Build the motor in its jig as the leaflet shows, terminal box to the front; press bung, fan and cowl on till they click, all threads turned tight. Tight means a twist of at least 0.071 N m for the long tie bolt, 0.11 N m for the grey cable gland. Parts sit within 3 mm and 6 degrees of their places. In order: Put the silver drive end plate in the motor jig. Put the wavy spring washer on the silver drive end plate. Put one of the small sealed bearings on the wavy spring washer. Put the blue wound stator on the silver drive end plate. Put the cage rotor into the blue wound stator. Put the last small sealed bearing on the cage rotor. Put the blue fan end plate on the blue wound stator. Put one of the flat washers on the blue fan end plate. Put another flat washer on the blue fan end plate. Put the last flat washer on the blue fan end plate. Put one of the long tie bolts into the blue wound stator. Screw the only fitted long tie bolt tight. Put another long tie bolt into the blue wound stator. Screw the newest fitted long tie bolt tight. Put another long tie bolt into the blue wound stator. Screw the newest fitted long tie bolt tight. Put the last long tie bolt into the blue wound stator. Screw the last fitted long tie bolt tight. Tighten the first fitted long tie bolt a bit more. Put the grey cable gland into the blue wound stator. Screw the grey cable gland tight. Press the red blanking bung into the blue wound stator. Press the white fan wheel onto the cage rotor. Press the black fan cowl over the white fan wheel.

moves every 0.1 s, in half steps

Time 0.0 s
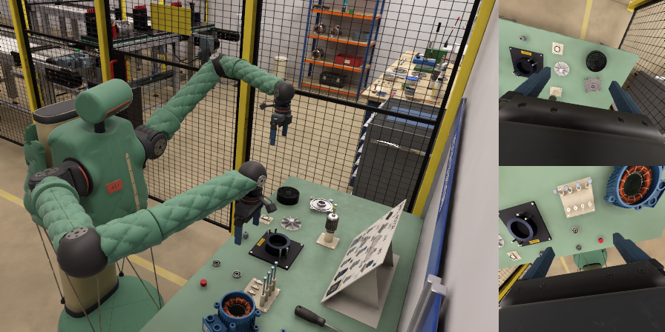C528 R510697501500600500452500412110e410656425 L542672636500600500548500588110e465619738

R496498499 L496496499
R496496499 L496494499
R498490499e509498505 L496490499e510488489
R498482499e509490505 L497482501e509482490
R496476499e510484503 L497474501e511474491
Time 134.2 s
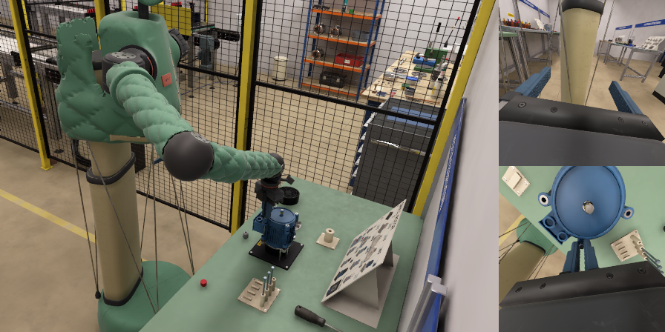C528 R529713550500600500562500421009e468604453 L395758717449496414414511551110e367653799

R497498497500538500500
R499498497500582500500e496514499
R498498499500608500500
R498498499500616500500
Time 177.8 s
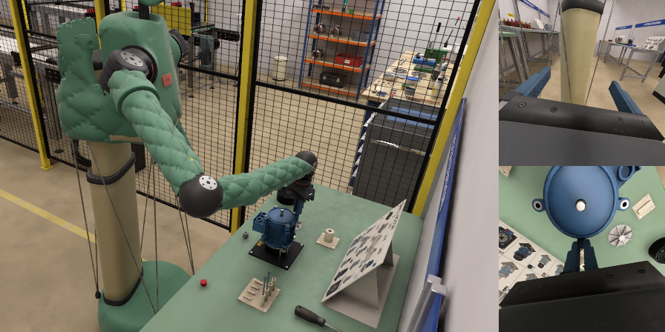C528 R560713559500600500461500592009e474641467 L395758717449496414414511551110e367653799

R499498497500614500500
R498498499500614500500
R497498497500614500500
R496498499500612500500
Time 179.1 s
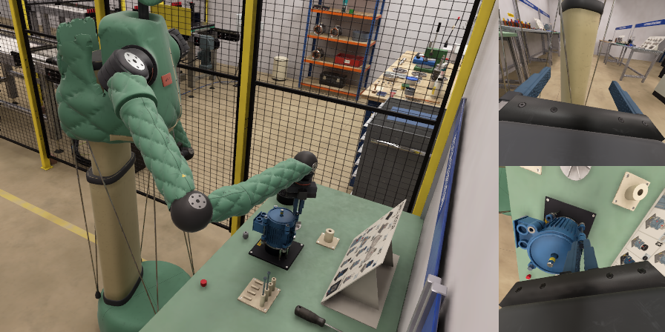C528 R560713559500600500600500504009e468657472 L395758717449496414415511551110e367653799

R498498499500490500509
R498498499500450500500
R496498499500408500500
R497496497500390500500
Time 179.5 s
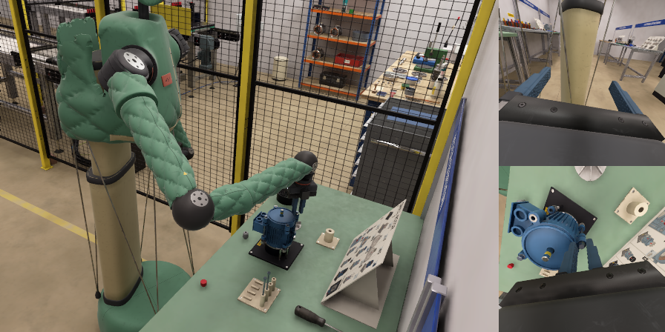C528 R560713559499600500593500538018e469654471 L395758717449496414414511551110e367653799

R499496497500386500500
R499496497500386500500e520464492
R497496497500388500500
R497496497502386501500
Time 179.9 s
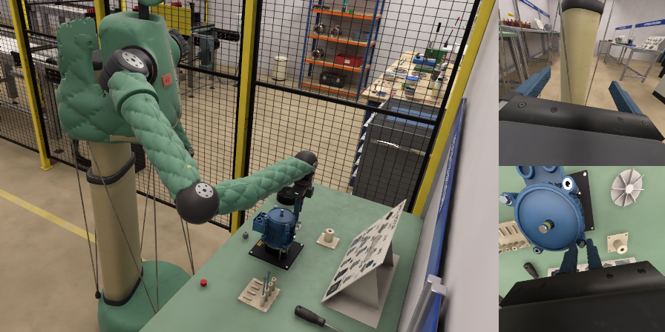C528 R560713559500600499535501594018e472647469 L395758717449496414415511551110e367653799

R496496499502384501500
R498496499502386501500
R498496499500386500500
R499498497501386498500e516468497
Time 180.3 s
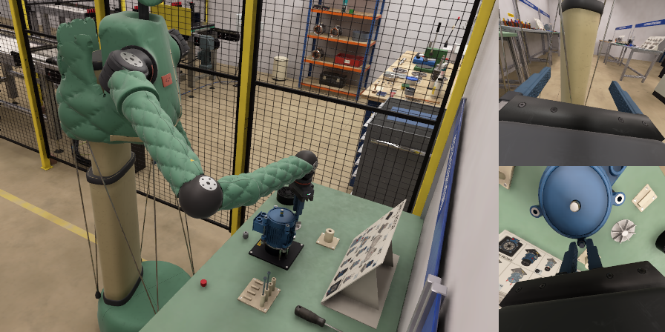C528 R560712559500600499453500588018e475641468 L395758717449496414415511551110e367653799

R499498497503388499500
R499498497502384501500
R496498499500386500500
R498496499500386500500
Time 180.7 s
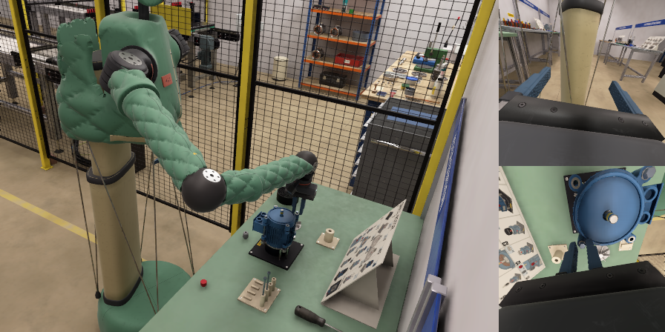C528 R560713559500600500404500526018e477635466 L395758717449496414414511551110e367653799

R498496499500386500500
R498498499500388500500
R496498499500386500500e516472503
R496498499500388500500
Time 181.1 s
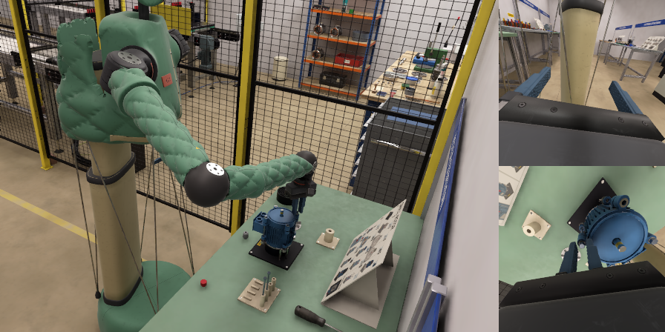C528 R560713559500600500416500446018e479630466 L395758717449496414414511551110e367653799

R499496497500386500500
R499498497502386501500
R499496497500388500500
R496498499500388500500
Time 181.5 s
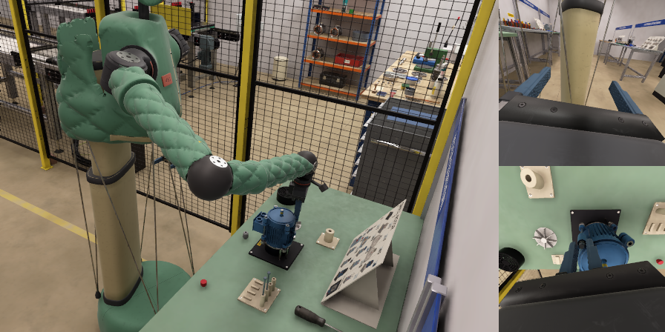C528 R560713559500600500483500402018e480625466 L395758717449496414414511551110e367653799

R498496499500386500500
R496498499500392500500
R498496499500426500500
R498498499500472500482
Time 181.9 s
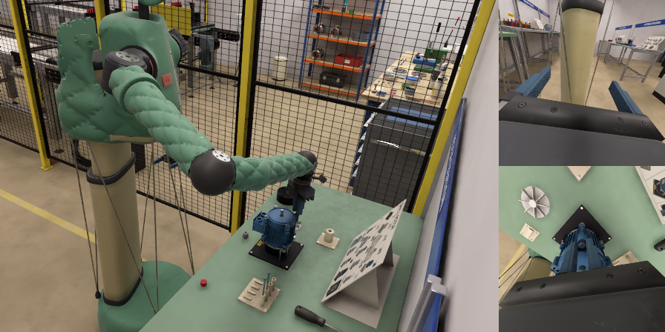C528 R560712559500600500552500415018e482621466 L395758717449496414415511551110e367653799

hold
R497498497500504500500
R497496497500542500500e503502503
R497496497500586500500
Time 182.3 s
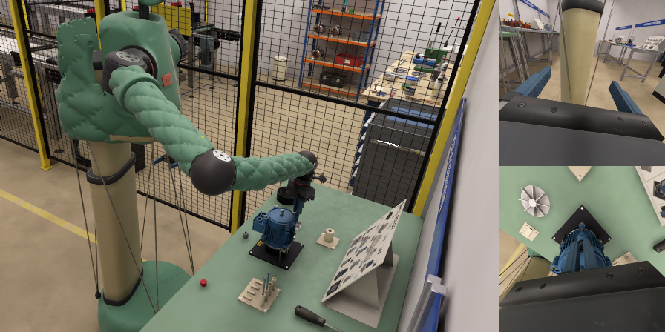C528 R560713559500600500544500410009e482621466 L395758717449496414414511551110e367653799

R497496497500608500500
R496496499500614500500
R496496499500616500500
R496496499500614500500
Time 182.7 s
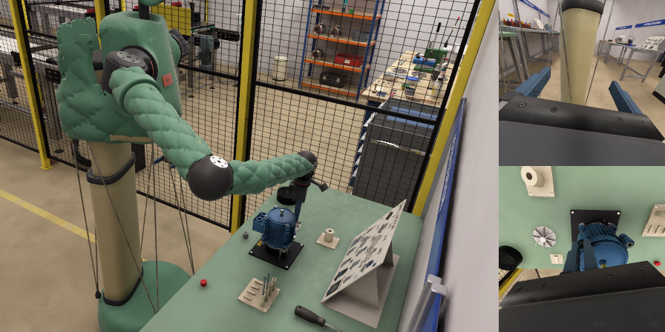C528 R560713559500600500465500406009e480626466 L395758717449496414415511551110e367653799

R496496499500614500500e498520506
R496496499500612500500
R498496499500614500500
R498496499500614500500
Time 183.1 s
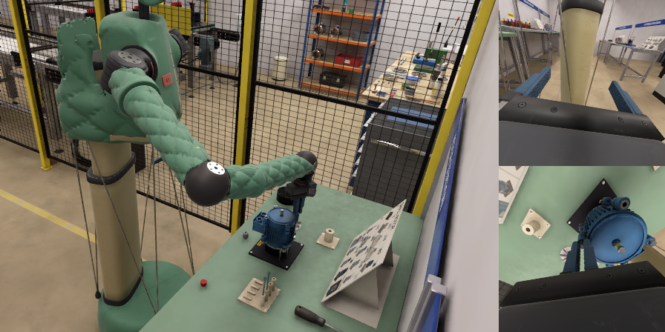C528 R560713559500600500408500462009e478631466 L395758717449496414415511551110e367653799

R498496499500616500500
R498496499500614500500
R498496499501612498500e494522504
R498496499501614498500
